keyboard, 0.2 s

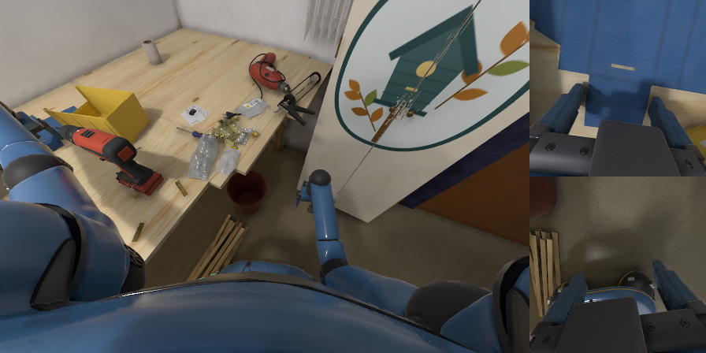R 208 781 359, 0 100 0, 99 0 -10, 94. L -808 467 453, -30 93 21, 58 0 81, 94. Base. Camera 1295, 0 83 55, 100 0 0

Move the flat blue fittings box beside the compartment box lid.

L> a3 f6 w2
